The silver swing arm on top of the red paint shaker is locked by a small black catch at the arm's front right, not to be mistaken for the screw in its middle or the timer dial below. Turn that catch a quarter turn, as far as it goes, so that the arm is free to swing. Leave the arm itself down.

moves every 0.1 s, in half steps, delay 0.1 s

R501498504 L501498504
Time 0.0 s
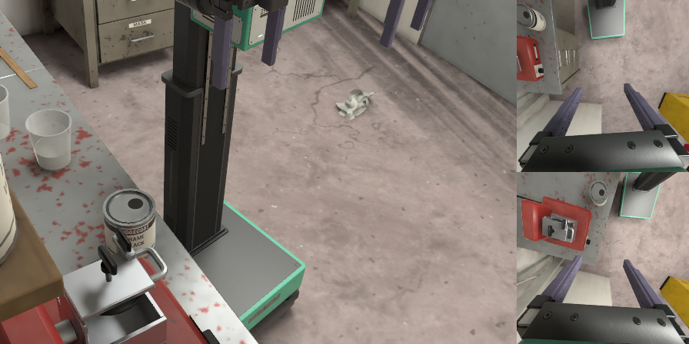C542 R511611415500600500569500572080e466575470 L574618464500600500569500573080e580576537

R488500498
R473504487500502500500
R454516474500506500500
R439530463500508500500
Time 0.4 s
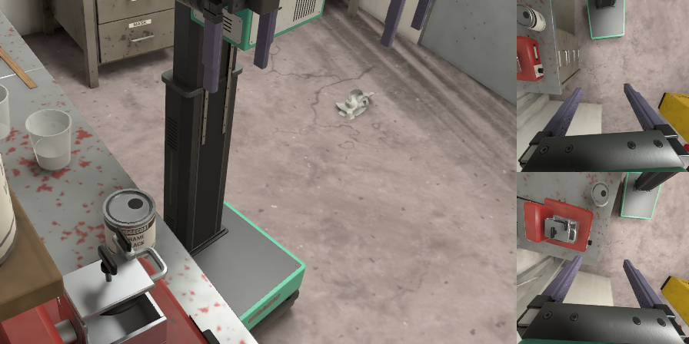C542 R507612413500600500570500572080e465576469 L574618465500600500569500572080e580576536

R432546458498508499500
R432560458498508499464
R435570462499508502500e472534489
R438578465499508502500e478532491
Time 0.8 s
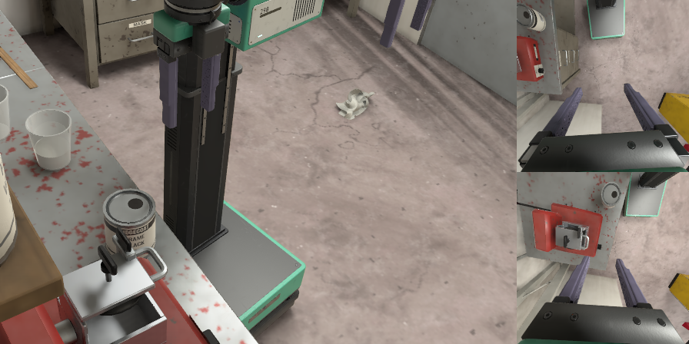C542 R492623403501600500574499567044e458583466 L574618464500600500569500572080e580576536

R443582468499510502500e478534491
R449586470497510501500e478536489
R456582475497508501500e484530491
R465574480499506502500e490526491 L499500504
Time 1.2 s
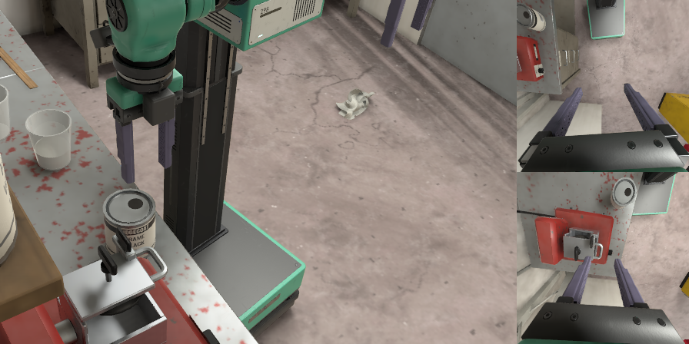C542 R480642395500600500579499562044e453591464 L574618464500600500569500573080e581576537

R475558487499506502500e494518492
R484540492
R492520499498502499500
hold
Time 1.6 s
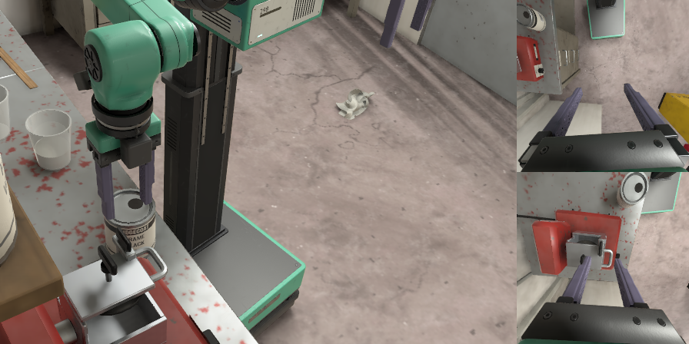C542 R475654392500600501581500559044e451595463 L574618464500600500569500573080e581576537

R499498504
hold
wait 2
R501498504
R502496507
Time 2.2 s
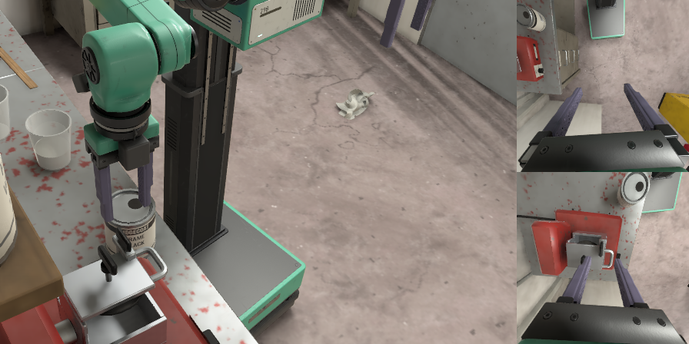C542 R475654392500600500581500559044e451595463 L574618464500600500569500573080e581576537

hold
hold
hold
R496514501500502500486
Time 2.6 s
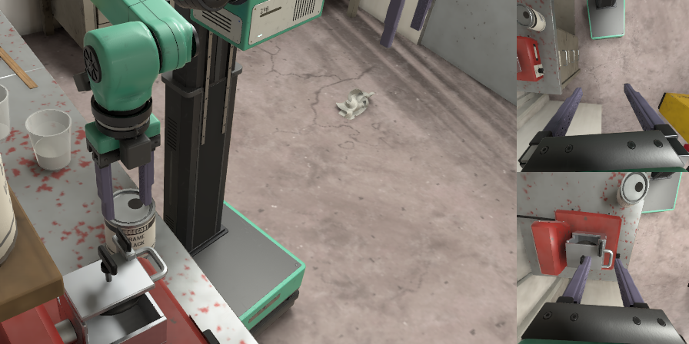C542 R475654392500600500581500559044e451595463 L574618464500600500569500573080e581576537

R494532500
R494548500
R496556501
R499550502499500502500
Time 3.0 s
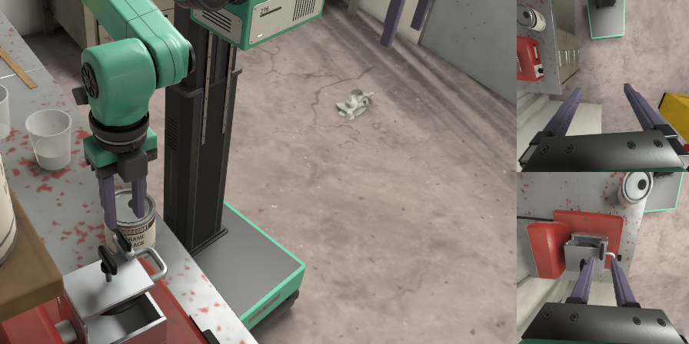C542 R474661391500600500581500558030e450597462 L574618464500600500569500573080e581576537

R501538503
R501526504
R499516504498500499470
R499508504
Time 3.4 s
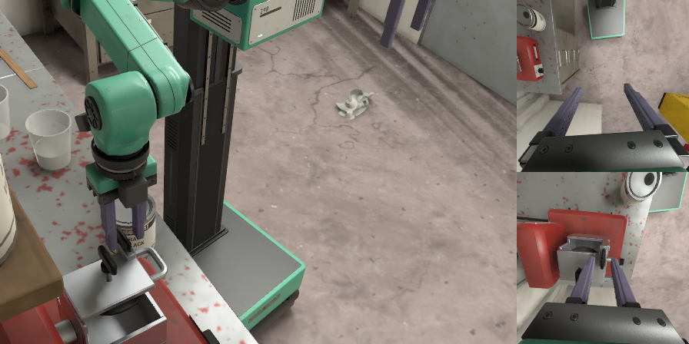C542 R474671391500600500581500558030e450599461 L574618464500600500569500573080e581576537

R499504504
hold
hold
hold
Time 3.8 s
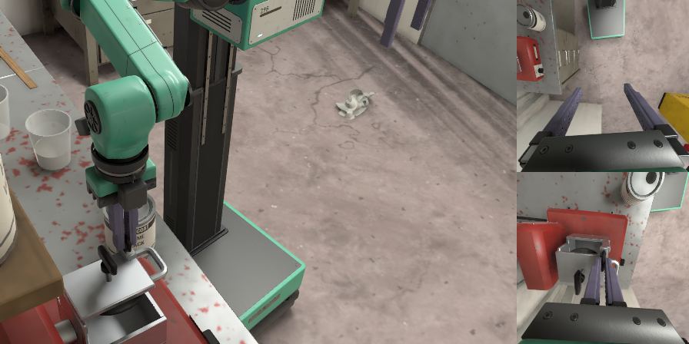C542 R474671391500600500581500558007e450599461 L574618464500600500569500573080e581576537

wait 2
R501500504500490500500
R503500505500478500500
R504500508500470500500
R504500508500464500500
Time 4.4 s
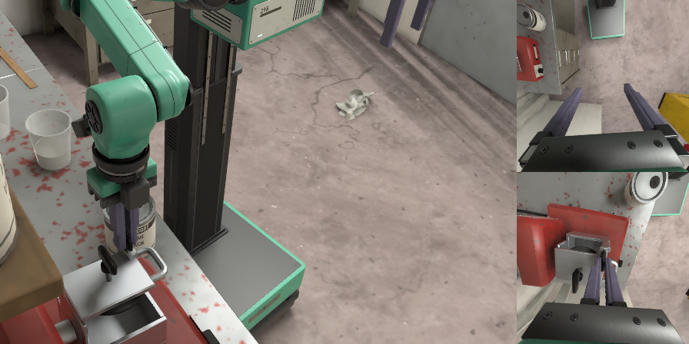C542 R474671391500600500575500566007e449599461 L574618465500600500569500573080e581576537

R504500508500462500500
R504500508500462500500
R504500508500460500500
R503500509500460500500
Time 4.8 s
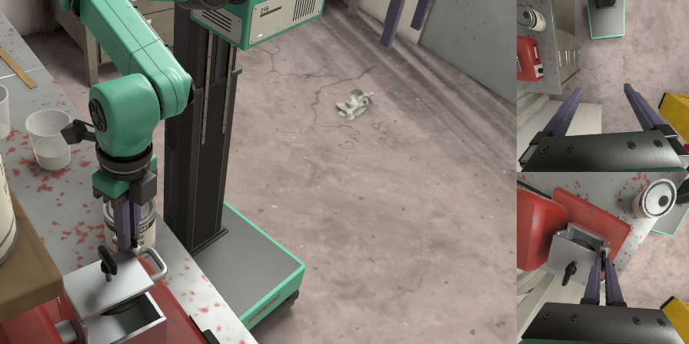C542 R475671393500600500550500587007e449600462 L574618465500600500569500572080e581576536

R503500509500462500500
R503500509500462500500
R501500509500462500500e502496501
R501500509500462500500
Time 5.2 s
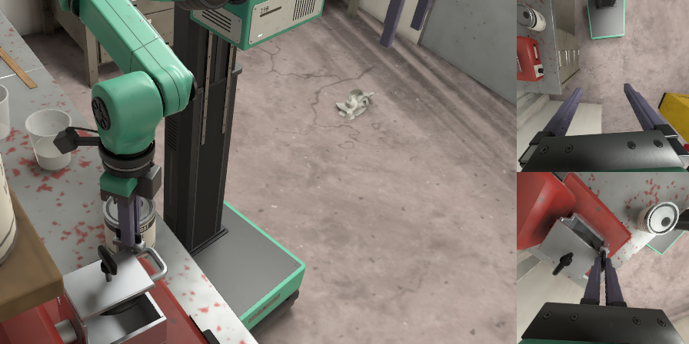C542 R476671394500600500523500597007e448600463 L574618465500600500569500573080e581576536

R501500509500460500500
R501500509500460500500
R501500509500462500500
R499500508500462500500
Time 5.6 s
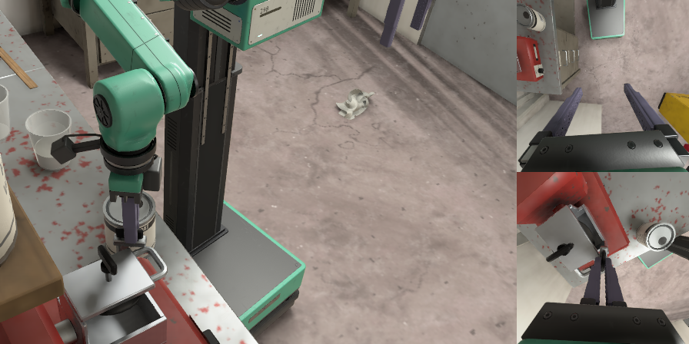C542 R476671395500600500493500600007e447599464 L574618465500600500569500572080e580576536

R499500508500462500500
R499500508500462500500
R499500508500462500500
R497500508500462500500
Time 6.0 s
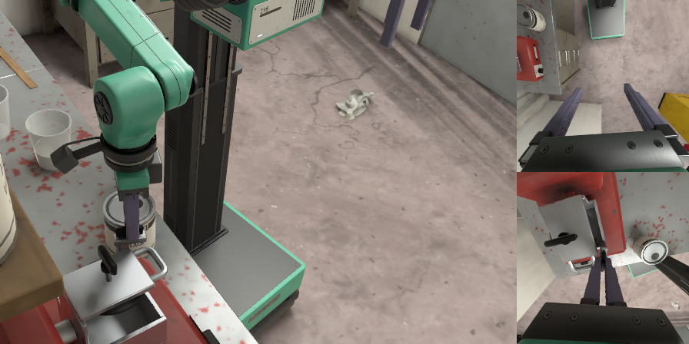C542 R475671397500600500468500595007e447599464 L574618465500600500569500573080e581576536

R497500508500462500500
R497500508500462500500
R498500506500468500500
R498500506500476500500
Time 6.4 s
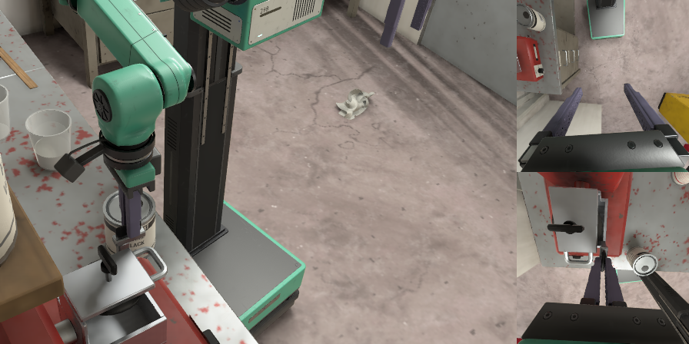C542 R475671398500600500443500582007e446600465 L574618465500600500569500573080e581576536

R499500504500486500500
hold
hold
R499500504500494500521
hold
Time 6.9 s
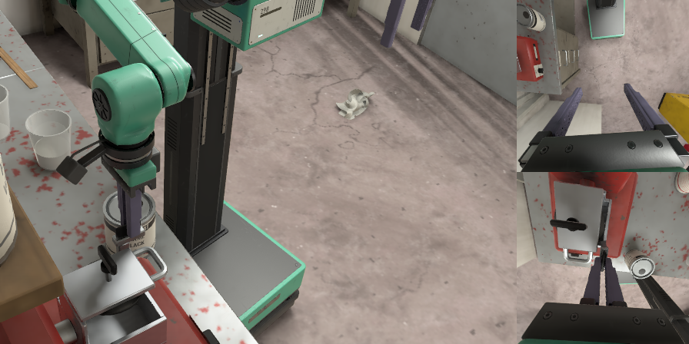C542 R475671398500600500439500579007e445599466 L574618464500600500569500573080e581576536

hold
hold
R501496503500498500540
R501488503497498501540
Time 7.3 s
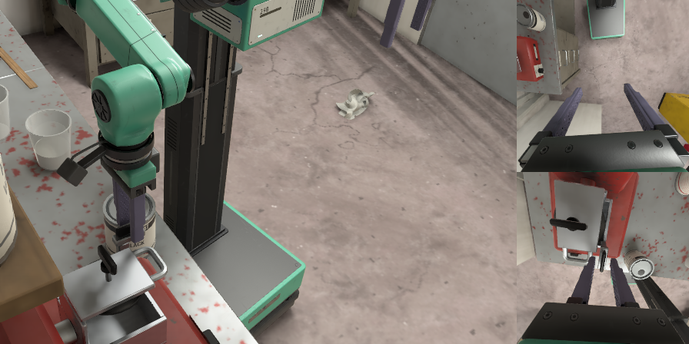C542 R475672398500600500437500578028e445599466 L574618464500600500569500573080e581576536

R501476504497500501522
R501462509496500501500
R501452515491500501500
R504442527489500503500
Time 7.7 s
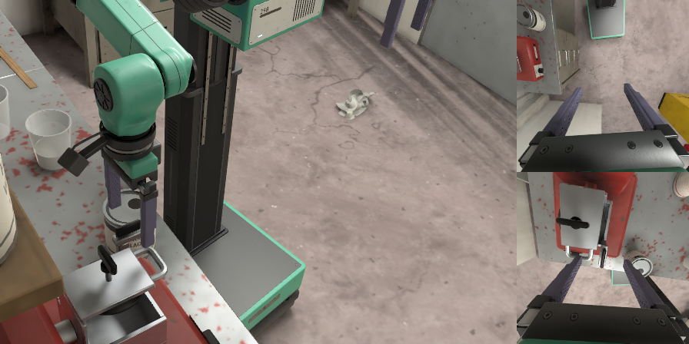C542 R475666399499600497437502577080e444596470 L574618464500600500569500573080e581576537

R506440540489500503500
R508450545491500501500
R507464542492500499500e494476544
R506480534494500500500
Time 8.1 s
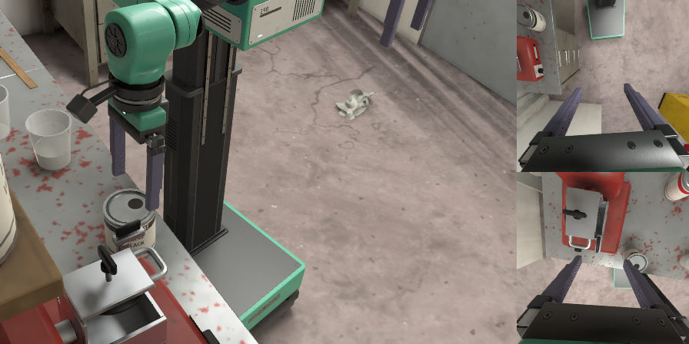C542 R476656405498599489437507577080e442591478 L574618465500600500569500573080e581576536

R504488527
R502494513500500500500
hold
hold
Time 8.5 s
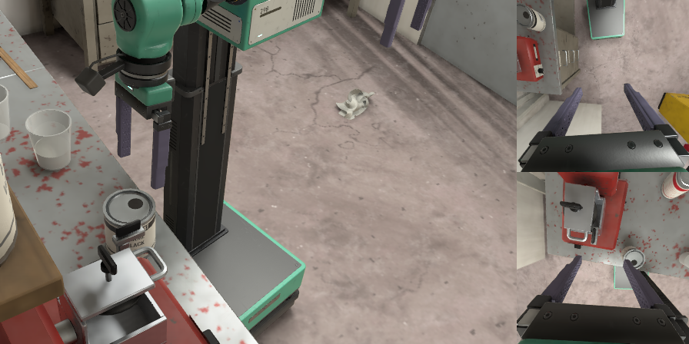C542 R477653410497599486437509577080e442589484 L574618464500600500569500572080e580576536

hold
hold
hold
hold
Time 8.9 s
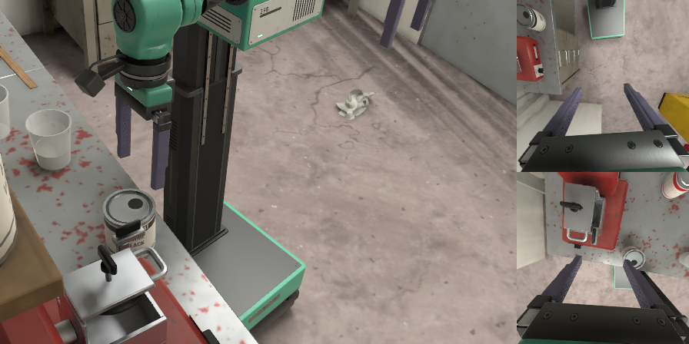C542 R477653410498599486437509577080e442589484 L574618464500600500569500573080e581576536

hold
hold
hold
hold
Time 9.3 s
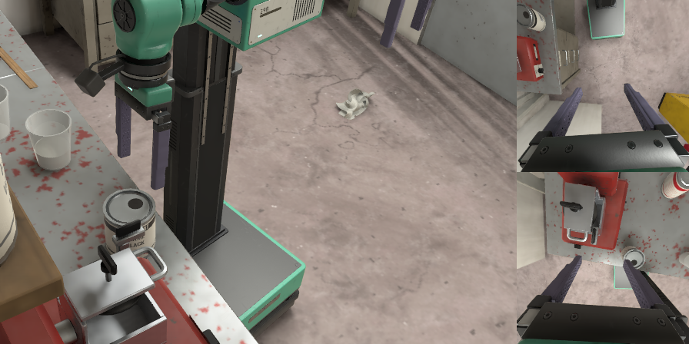C542 R477653410498599486437509577080e442589484 L574618464500600500569500573080e580576536

done
